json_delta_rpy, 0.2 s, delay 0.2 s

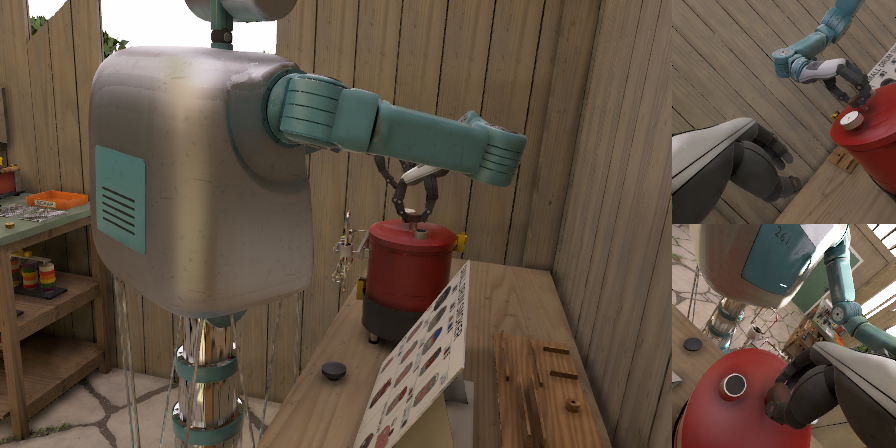R 444 -149 1099, 0 0 -100, -52 85 0, 24, tips 16 27 124, 21 66 125, 4 67 125. L 592 11 1134, 13 -48 -87, -22 84 -50, 21, tips 15 -29 125, 21 -64 125, 4 -65 125. Base. Camera -530 -832 1401, 70 66 -27, 70 -71 6

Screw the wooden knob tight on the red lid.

{"right": {"position": {"x": -0.1, "y": 0.1, "z": -2.2}, "rotation": {"roll": 0.1, "pitch": -0.1, "yaw": -7.8}, "grip": 0.10, "middle": {"middle_x": -0.5, "middle_y": 0.0, "middle_z": -1.0}}}
